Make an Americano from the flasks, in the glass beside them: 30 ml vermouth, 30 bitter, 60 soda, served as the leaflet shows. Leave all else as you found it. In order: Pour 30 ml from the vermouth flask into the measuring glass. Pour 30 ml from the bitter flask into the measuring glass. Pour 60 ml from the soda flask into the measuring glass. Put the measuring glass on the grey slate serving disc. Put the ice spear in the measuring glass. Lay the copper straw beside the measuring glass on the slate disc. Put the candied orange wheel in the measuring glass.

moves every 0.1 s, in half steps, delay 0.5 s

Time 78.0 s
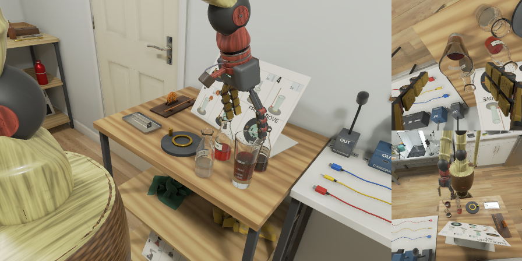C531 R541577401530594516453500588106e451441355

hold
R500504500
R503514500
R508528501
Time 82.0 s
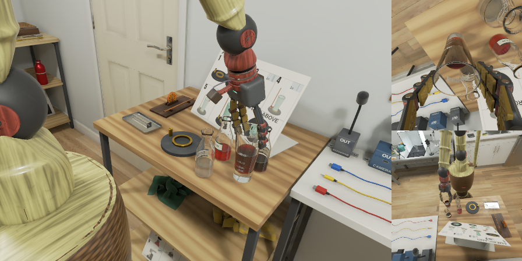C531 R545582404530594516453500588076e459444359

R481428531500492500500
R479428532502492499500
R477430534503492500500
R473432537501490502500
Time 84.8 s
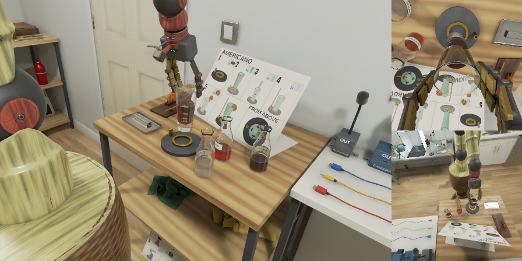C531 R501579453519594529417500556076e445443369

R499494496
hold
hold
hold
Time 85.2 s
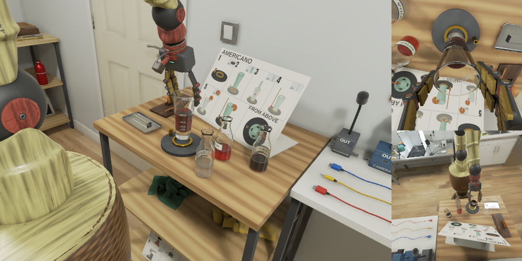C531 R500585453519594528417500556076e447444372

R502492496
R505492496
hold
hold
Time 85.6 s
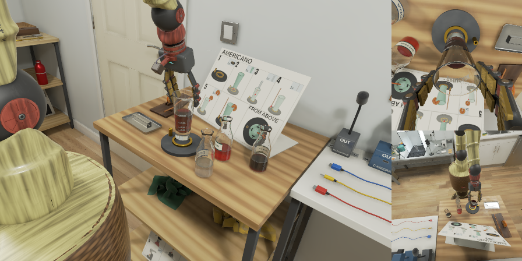C531 R500585453519594528417500556076e447444372

hold
R499496496
R498500494
R496504495
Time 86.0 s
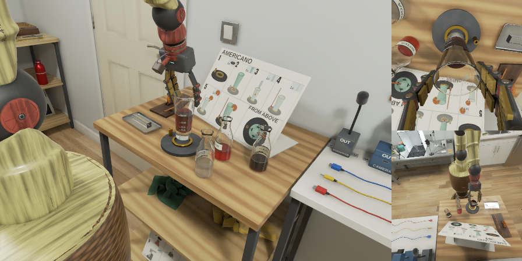C531 R501584453519594528417500556076e448444372

R498506497
R498508497
R498510497
R499510496
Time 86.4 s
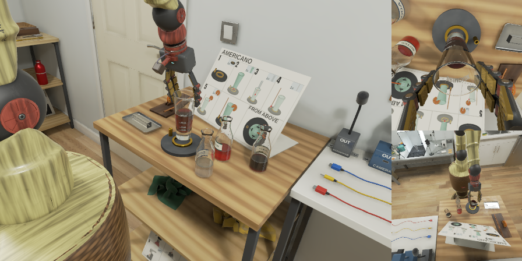C531 R501585453519594528417500556076e448444372

R500508497
R500504497
R499500496
R499498496
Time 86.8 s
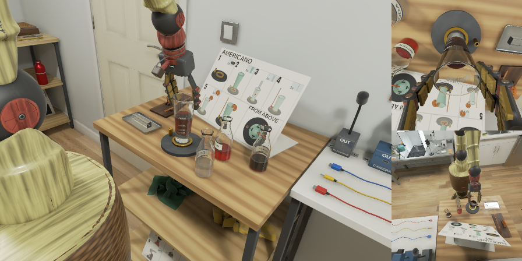C531 R500588453519594528417500556076e449445374

hold
hold
R500500497500500500521
hold
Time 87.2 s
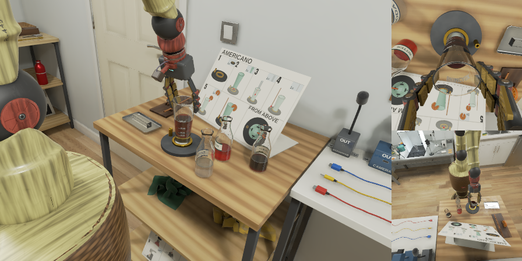C531 R500590453519594528417500556076e449446375

hold
hold
hold
hold
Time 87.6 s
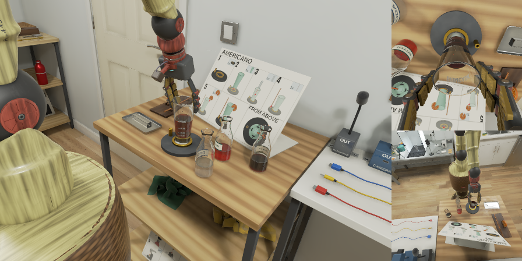C531 R500590453519594529417500556076e449446375

hold
hold
hold
hold
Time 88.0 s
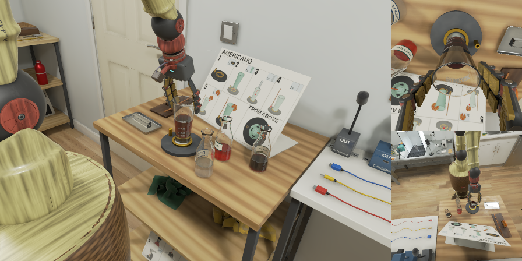C531 R500590453519594528417500556090e450446376

R499490496
R497480492
R493464487
R490454483
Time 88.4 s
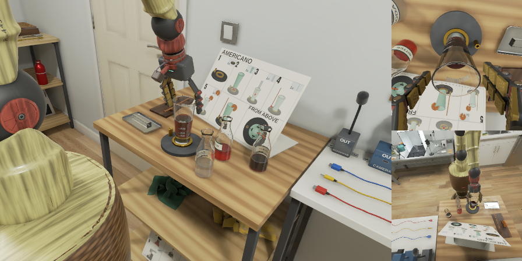C531 R500590453519594528417500556098e450446376

R490446483
R490448483
R493460487
R496474491
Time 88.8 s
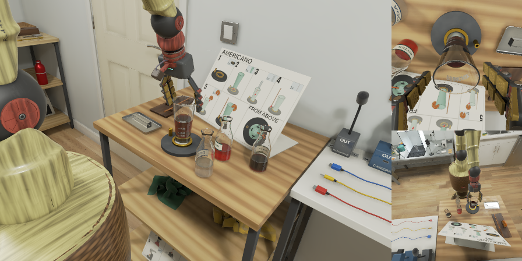C531 R499586451519594529417500556098e448445373

hold
R500494497
hold
hold
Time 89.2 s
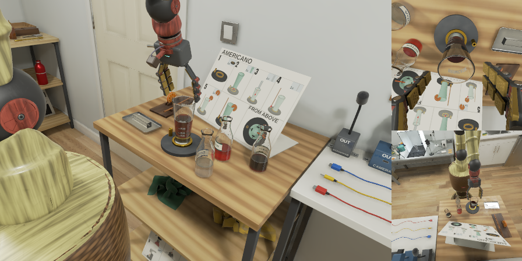C531 R497576449519594529417500556098e442441365

R496488501498492501460
R489476505497482500460
R480466517496466501460
R468464528494452499500
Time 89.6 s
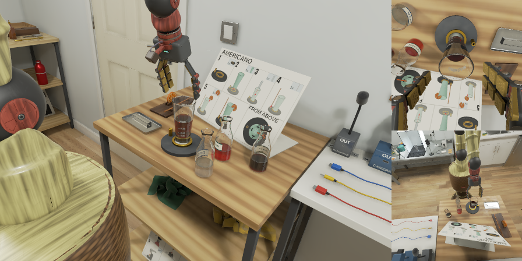C531 R497576449519594528417500556098e442441364

R459474539493442500460
R450494544493438500460
R446518549491438501460
R445536550493438500500
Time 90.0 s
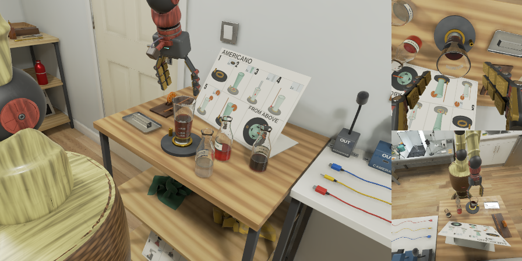C531 R494571451514595529408502540090e441440363

R443554551493438500500
R445568547494438502500
R449578542494442502500
R456584535494446502500
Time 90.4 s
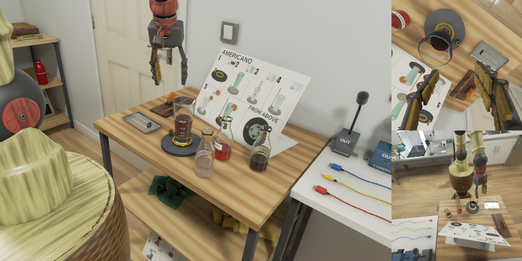C531 R485571460504596527400504502060e442441368

R464588529496450501500
R472584523497456500500
R479564512497468500500
R489538505500480500500
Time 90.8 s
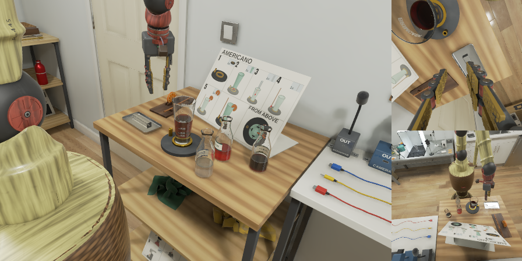C531 R473587472492598519411502454038e447448385

R496516501500490500500
R499504496
hold
hold
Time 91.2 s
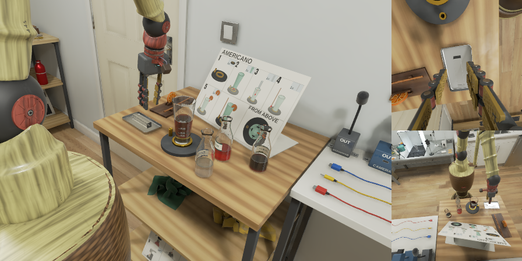C531 R467603477488599512427500431038e450458400

R499506498
R498518501
R497536502
R496548505
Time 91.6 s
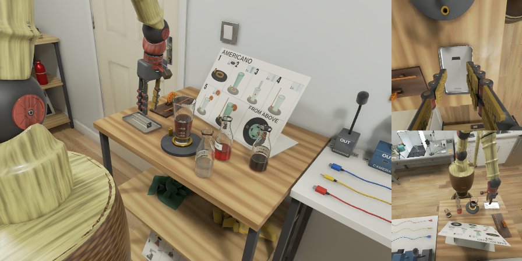C531 R467604477488599512429500429038e450459402

R495550504503498500500
R494542502
R496532501
R497524500
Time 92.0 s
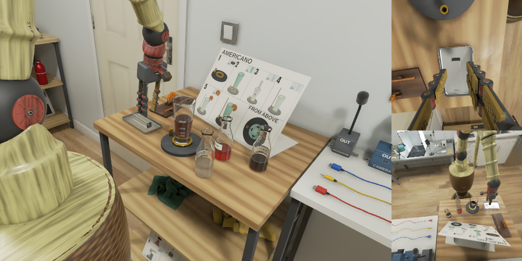C531 R466610478488599511429499429038e451462404

R499518498500500500500
R499510498
hold
hold
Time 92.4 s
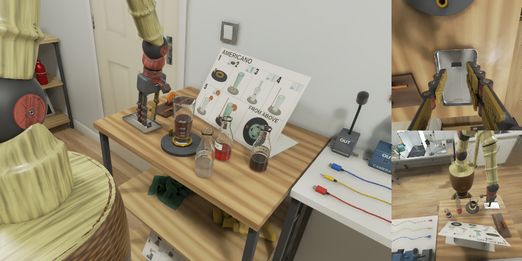C531 R465618479487598512430500429038e452467410

R500496497
hold
R500498497500500500462
hold
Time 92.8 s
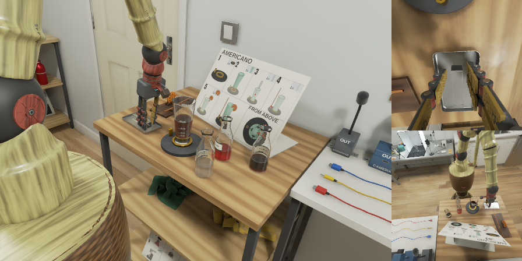C531 R465622479487598512430500429038e453469411

hold
hold
hold
hold
